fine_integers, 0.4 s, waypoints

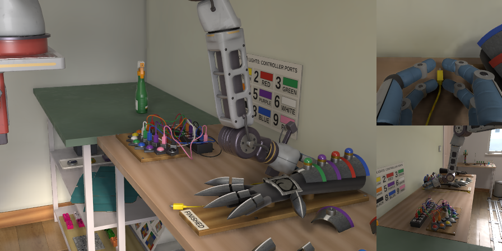R 833 -247 30, 91 4 -42, 5 -100 0, 8, tips 18 -12 146, 18 12 145, -18 12 145, -18 -11 145. Base. Camera 81 -1144 451, 39 88 -26, 92 -40 1
83267,-24679,3002,-26290,-614,-16766,820,1842,-1217,14579,1842,1203,14512,-1842,1239,14513,-1842,-1067,14540,0,0,0

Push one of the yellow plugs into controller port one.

83450,-24760,2402,-26286,-617,-16776,1204,1842,-1388,14664,1842,1395,14678,-1842,1430,14678,-1842,-1534,14667,-1,-1,-1
